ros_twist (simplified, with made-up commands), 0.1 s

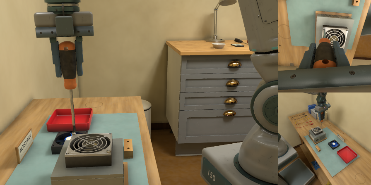R 489 -150 276, -1 1 -100, -100 4 1, 32. Camera 504 438 408, -27 -91 -30, -96 28 0

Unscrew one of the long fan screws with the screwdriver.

twist: {linear: {x: -0.011, y: 0.003, z: 0.005}, angular: {x: 0.01, y: 0.00, z: -2.22}}
gripper: {position: 0.022}
